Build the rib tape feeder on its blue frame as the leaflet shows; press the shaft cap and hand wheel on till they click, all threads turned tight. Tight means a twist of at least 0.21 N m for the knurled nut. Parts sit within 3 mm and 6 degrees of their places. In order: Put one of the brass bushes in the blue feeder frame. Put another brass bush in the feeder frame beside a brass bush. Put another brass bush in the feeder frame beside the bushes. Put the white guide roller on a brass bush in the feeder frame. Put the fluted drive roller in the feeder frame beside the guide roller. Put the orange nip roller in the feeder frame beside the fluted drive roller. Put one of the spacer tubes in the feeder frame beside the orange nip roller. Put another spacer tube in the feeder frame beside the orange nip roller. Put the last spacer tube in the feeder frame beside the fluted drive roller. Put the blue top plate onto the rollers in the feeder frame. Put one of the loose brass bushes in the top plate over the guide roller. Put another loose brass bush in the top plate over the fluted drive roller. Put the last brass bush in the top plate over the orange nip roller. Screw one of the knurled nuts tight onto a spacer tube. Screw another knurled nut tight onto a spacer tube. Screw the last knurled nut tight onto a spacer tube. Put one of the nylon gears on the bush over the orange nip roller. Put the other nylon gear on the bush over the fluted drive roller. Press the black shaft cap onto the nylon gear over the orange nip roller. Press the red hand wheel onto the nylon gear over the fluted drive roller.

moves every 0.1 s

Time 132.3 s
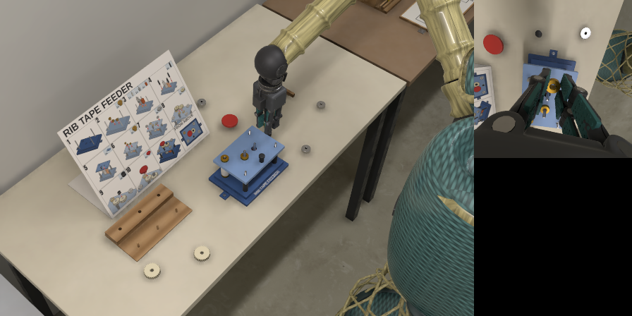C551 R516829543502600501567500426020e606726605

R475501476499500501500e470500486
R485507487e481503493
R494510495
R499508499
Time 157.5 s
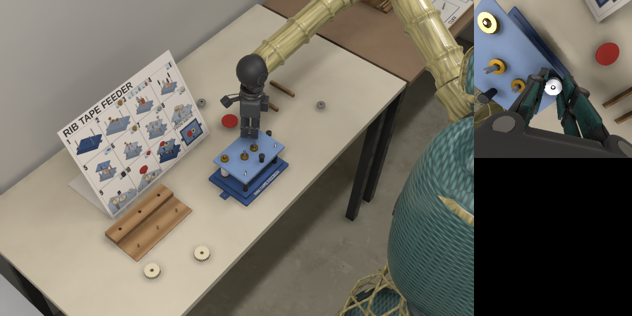C551 R506842550500600501513499599025e599751617

hold
R500500500500514500500e500502501
R500500500500535500500
R500500500500548500500
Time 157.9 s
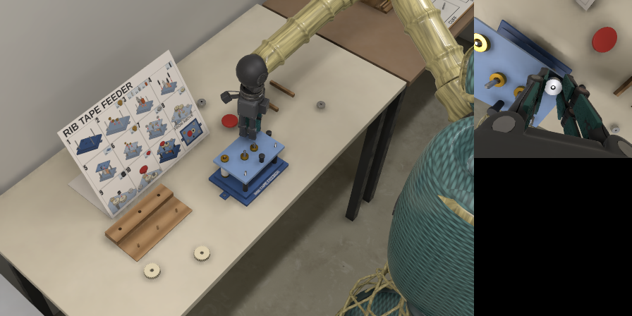C551 R506842550501600501545499589025e599751617

R500500500500552500500e500487494
R500500500500552500500
R500500500500552500500e499486493
R500500500500552500500
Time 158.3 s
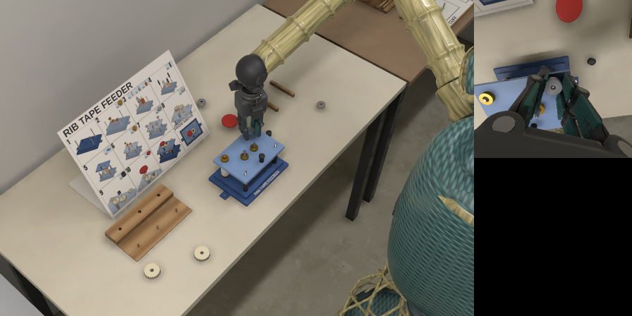C551 R506842549501600501595499530025e598744613

R500500500500552500500e499484491
R500500500500553500500
R500500500500553500500e499483490
R501500500500552500500
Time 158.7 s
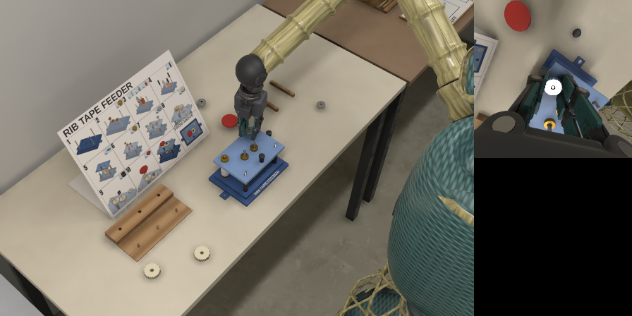C551 R505842550501600501592499462025e598737609

R501500500500552500500e498482488
R501500500500552499500
R501500499500552499500e496480484
R501500499500552499500e496480483
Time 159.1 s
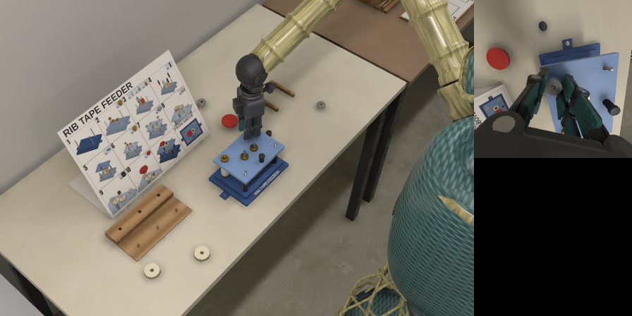C551 R505842550500600500528500404025e597729603

R501500499500552499500e496480482
R501500499500552499500
R501500499500552499500e495477477
R501500498500552499500
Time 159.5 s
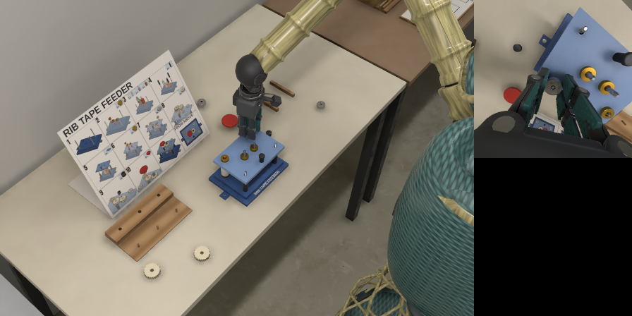C551 R505842550501600500452501413025e595719594

R501500498500552499500e494477474
R501500498500552500500
R501500498500552500500e492476468
R501500498500552500500
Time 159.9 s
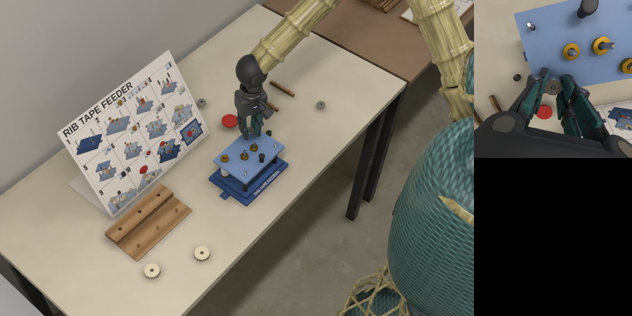C551 R506842550501600500404501473024e593709582

R500500498500552500500e490478463
R500500498500552500500
R500500498500553500500e489480458
R500500498500539500500
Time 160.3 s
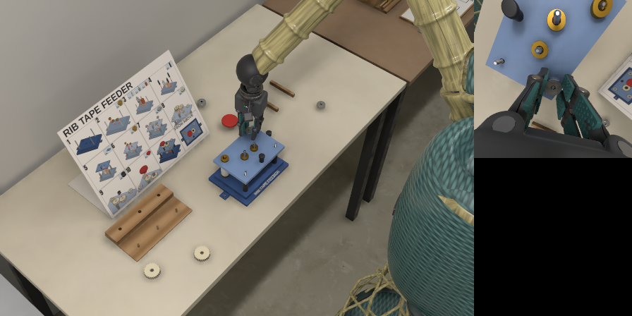C551 R506842550500600500412500548024e589700566

R500500498500517500500
hold
hold
R500500498500496500511
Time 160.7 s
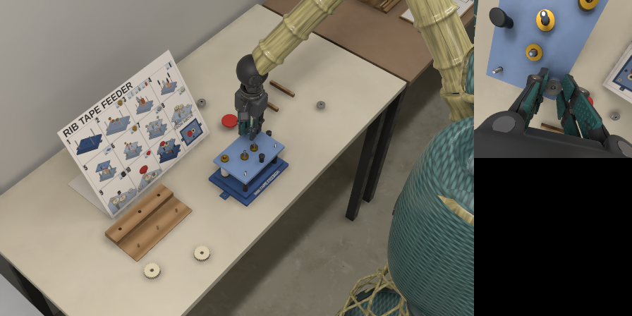C551 R506842550500600500416500554024e588698562

R500500498500491500500
R500500498500484500500
R500500499500476500500e504510520
R500500500500463500500
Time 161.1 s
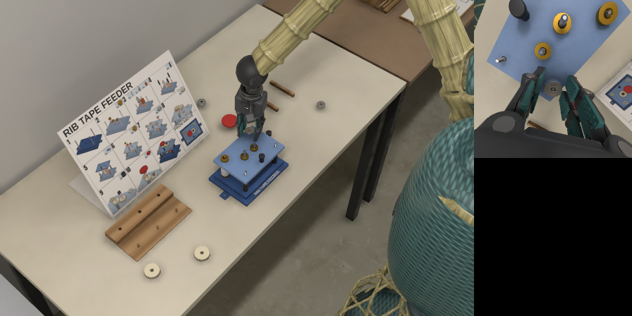C551 R506842549500600500406500534036e589700567

R500500501500452500500e509520538
R500500500500447500500e509524541
R500500500500446500500e508526539
R500500500500446500500
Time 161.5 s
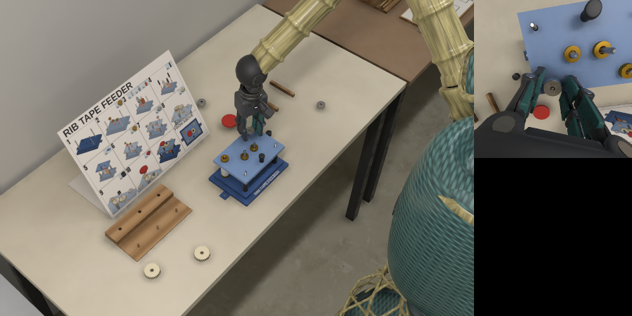C551 R506842550501600500414501449036e593710583

R500500499500446500500e507526531
R500500499500447500500e506527529
R500500500500446500500e505526527
R500500500500446500500e504524524
